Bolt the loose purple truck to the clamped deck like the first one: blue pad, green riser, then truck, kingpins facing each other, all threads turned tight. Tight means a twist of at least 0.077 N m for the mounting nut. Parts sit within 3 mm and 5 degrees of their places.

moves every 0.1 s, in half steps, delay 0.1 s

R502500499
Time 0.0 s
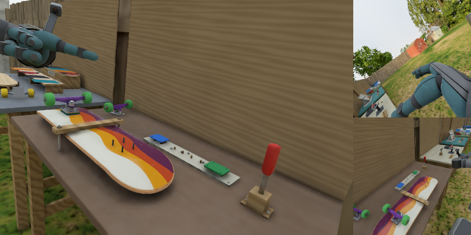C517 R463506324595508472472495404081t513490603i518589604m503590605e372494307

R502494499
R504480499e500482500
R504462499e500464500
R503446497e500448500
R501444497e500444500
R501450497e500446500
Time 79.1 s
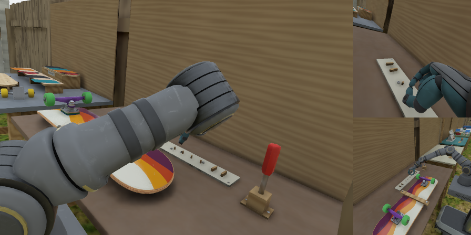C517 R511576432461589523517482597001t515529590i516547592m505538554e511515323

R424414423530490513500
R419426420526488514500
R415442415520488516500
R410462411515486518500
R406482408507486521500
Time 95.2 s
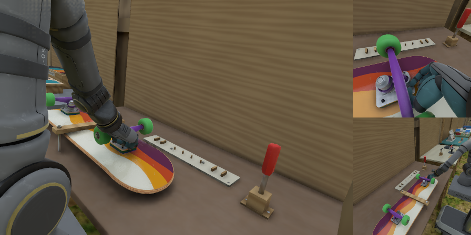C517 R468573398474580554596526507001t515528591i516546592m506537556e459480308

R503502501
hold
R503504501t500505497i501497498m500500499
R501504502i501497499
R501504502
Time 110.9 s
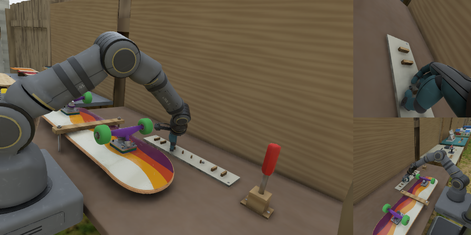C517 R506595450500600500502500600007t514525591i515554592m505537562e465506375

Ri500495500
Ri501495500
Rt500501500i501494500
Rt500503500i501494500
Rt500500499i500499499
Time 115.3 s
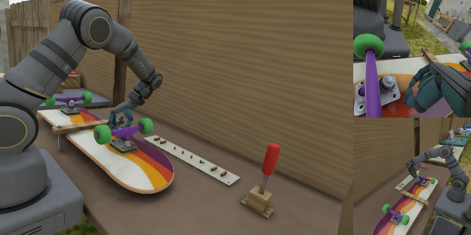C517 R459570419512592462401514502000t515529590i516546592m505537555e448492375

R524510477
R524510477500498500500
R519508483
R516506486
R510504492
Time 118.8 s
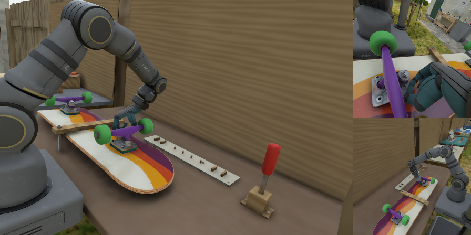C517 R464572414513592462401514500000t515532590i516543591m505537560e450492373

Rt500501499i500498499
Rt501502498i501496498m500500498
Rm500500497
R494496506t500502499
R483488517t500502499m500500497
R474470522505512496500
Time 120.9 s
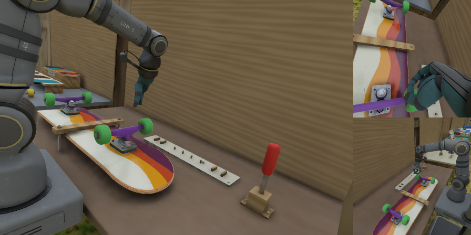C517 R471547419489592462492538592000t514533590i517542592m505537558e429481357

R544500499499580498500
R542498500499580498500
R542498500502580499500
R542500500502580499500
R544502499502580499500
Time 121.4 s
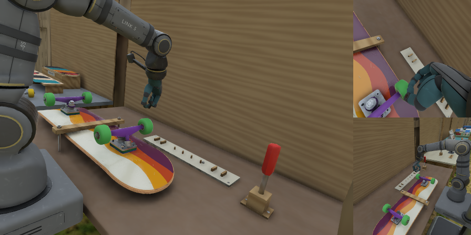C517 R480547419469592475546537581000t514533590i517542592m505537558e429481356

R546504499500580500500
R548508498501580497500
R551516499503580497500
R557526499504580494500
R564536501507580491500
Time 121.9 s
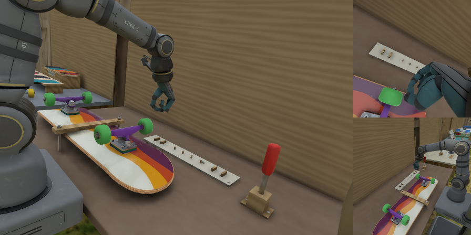C517 R489549420462592497583536542000t514533590i517542592m505537558e429481356

R574550500508580487500
R581564501509578482500
R588574503505578479500
R592582504504576475500
R595584505502576474500
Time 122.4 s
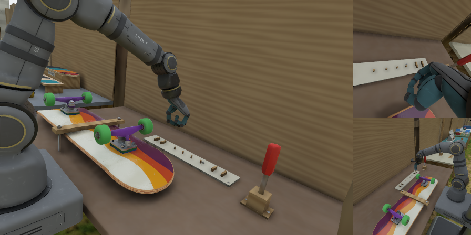C517 R506561421477595520596525490000t514533590i517542592m505537558e436483361

R596586507501576472500
R596586507497576473500
R594586510495576472500
R587580508491570475500
R575570508491560480500
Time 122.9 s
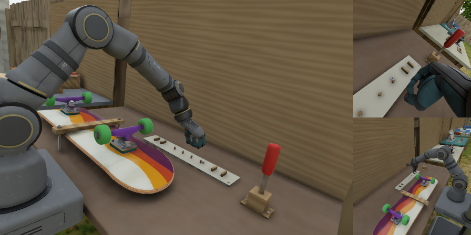C517 R527580423507597523579508439000t514533590i517542592m505537558e448494378

R554550504493542486500
R528526503497524491500
R511508500
R502500499
Ri500499499
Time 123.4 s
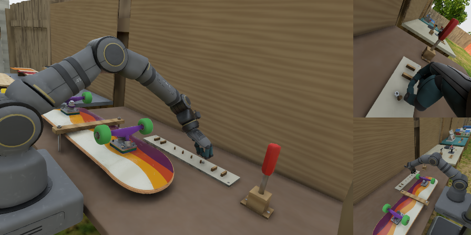C517 R536588423520597516562500422000t514533590i517542592m505537558e454508390

hold
R501502502499500503500
R505506507494502508500t500498500i500503500m500500501
R507514514490506514500t500493500i499510500m500500502
R511518519485508518500t500490500i499513500m500500504
R510522522486508520500i498511500m500500504
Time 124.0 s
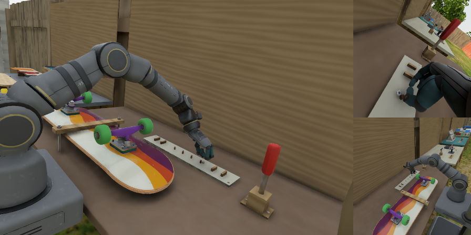C517 R537589425516598512561500421001t514529590i516549591m505537559e456511391

R508524516489506517500
R504524511493504511500i499501500
R501522504
R501518502499500503500
hold
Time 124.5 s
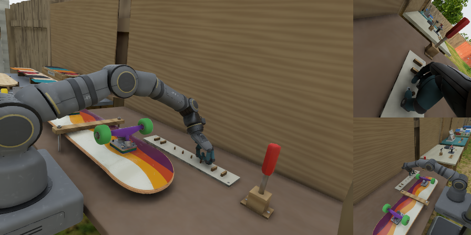C517 R538594427507600505558500419011t514523590i514556592m505537562e462524394

R502506499
hold
hold
hold
R499498498t500503500i500497500
Rt500505500i500495500
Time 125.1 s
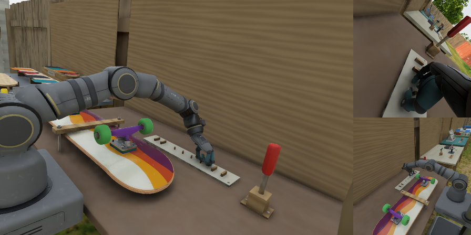C517 R538595427507600505558500419011t514523590i514556592m505537562e462525394

hold
R500498500i500495500
Ri500495500
Rt500501500i501495500
Rt500502500i501495500
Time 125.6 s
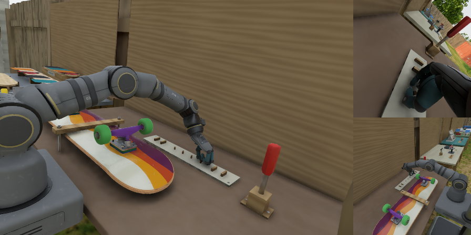C517 R538595427507600505558500419002t514528590i515548592m506537562e462525394

Rt500503500i501495499
Rt500500499i500499499
Rt501503498i501497497m500500497
hold
Rt501504498i501496498
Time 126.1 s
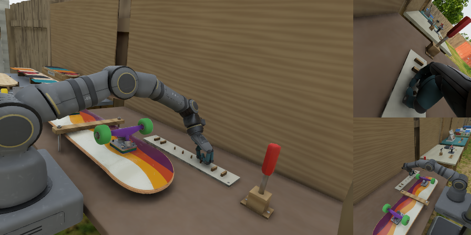C517 R538595427507600505558500419001t515528590i516546591m506537561e462525394

Rt500504499i500496499m500500497
hold
Rm500500497
hold
R499498498m500500497
R499490498
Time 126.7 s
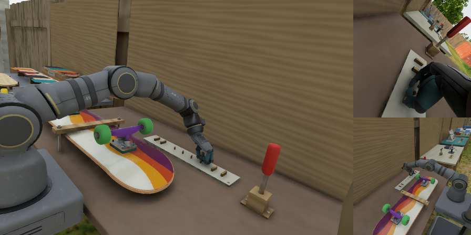C517 R538595427507600505558500419001t515528590i516546592m506537556e462524394

R496476499499502498500
R491460499499502496500
R480438496493504492500
R464416494488508489500
R451396492485510486500e456438496
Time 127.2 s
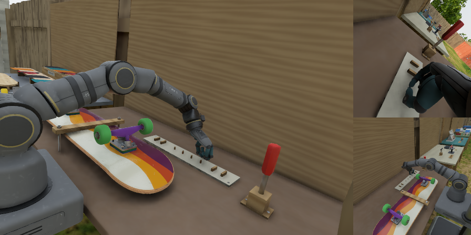C517 R536589427509600504557498418001t514528591i516546592m506537554e460520394

R443386488482512485500e454438495
R439380489480514484500e451444494
R439380489478514484500
R437380490478514484500
R435382489478514486500
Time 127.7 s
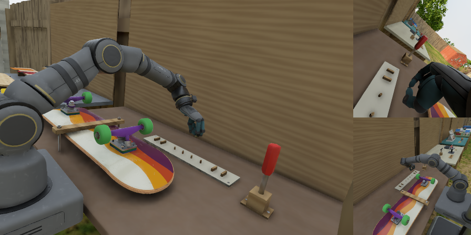C517 R525566425520598490549481415001t514528591i516546592m506537554e450508393

R428388487479516488500
R414402485482518489500
R400424480485522493500
R384450477490526495500
R376472473493528498500
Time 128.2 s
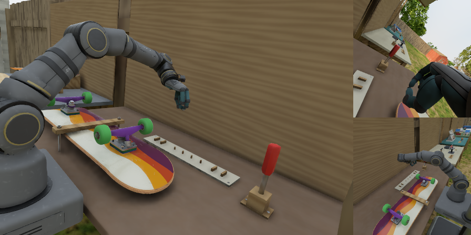C517 R509543422526593474536465414001t514528591i516546592m506537554e440500392

R372488473496530499500
R372498473498530501500e450472479
R374502474498530501500e425482492
R378508472500528500500e406488499
R379520474506526498500e415486487
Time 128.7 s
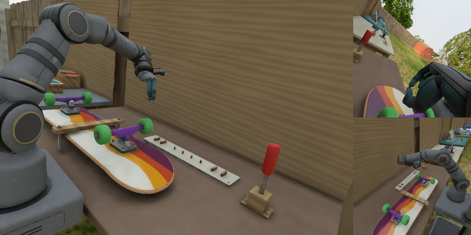C517 R482540416521592466518462409001t514528591i516546592m506537554e428493387

R385540474514524491500
R400570475522518484500
R423598478526512478500
R443616484531506472500
R460616488531502472500e454500490
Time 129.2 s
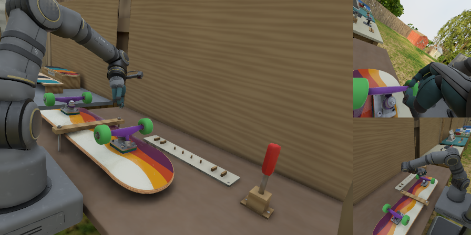C517 R459550411525593473501471404001t514528591i516546592m506537554e415489381

R471600491528502476500e429514503
R481572494521502480500e423522510
R490540497e447518506
Re475508502
hold
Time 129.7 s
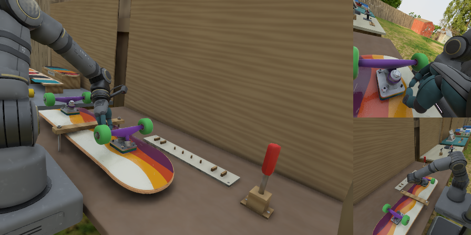C517 R453569410540591488496489401001t514528591i516546592m506537554e403491381

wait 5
R504498499
Rt501505498
hold
hold
R515508488501498502500e494502500
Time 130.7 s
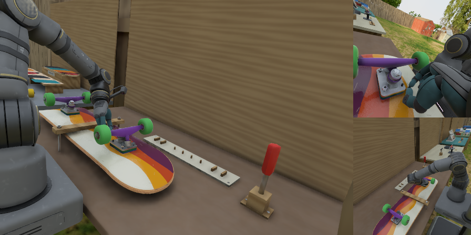C517 R453570410541591489496489401001t514528591i516546592m506537554e402491381

R526514478e488506502
R531516474e486508503
R524512479e489506504
R515508488e492504503
hold
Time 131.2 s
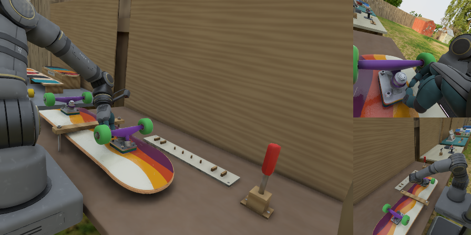C517 R457572406540591489497490401001t515528591i516546592m506537554e400492382

hold
hold
R504500499
Re489506504
R502502499
Re481512507
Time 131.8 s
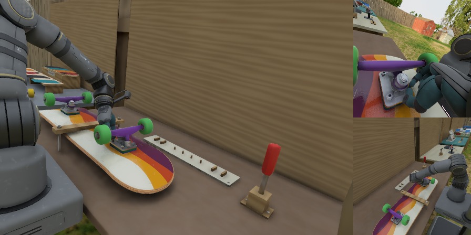C517 R458573406540591489497490401001t515528591i516546592m506537554e400493382

hold
R504502501e483512506
Re484512508
R506502500
R504502499e485512505
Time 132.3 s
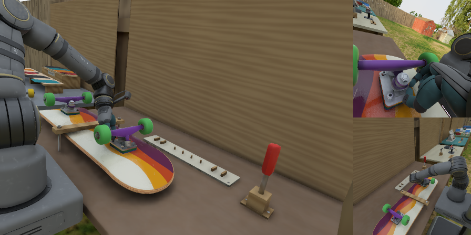C517 R458573406540591489497490401001t515528591i516546592m506537554e396495383

R501502497e482512504
Re480514505
R500502500
Re485514505
R500504500
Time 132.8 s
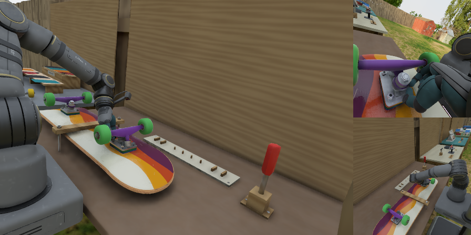C517 R458573405540591489497489401000t515529590i516547593m506537554e393497385

Re483516506
R502502499
R503498501
R503494501
R503492501
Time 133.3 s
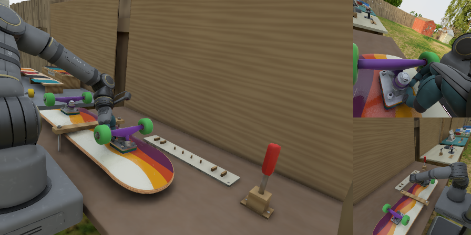C517 R458574405540591489497490401000t515529590i516547593m506537554e390499385

R502490499t500503498i501495496
R500492500
R500494500t500502499i501496498
Ri500498500
Rt500503502i500500502m500500508
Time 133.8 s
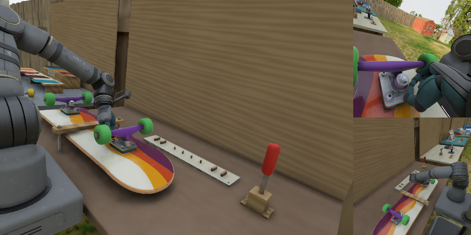C517 R458572406540591489497490401000t515532589i516542590m506537554e390499385

hold
Rt500504501i500500501
Rt500500499
Rt500502498i500497498m500500499
Rm500500497
hold
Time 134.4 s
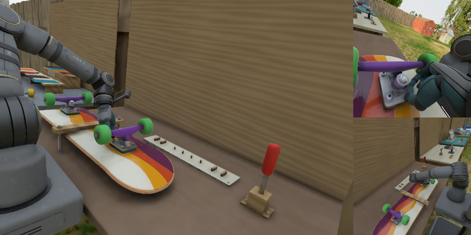C517 R458572406540591489497490401000t515533590i516542591m506537561e390499385

R500498500m500500497
R494496506
R484490516
R478474522
R476460523
R483452517
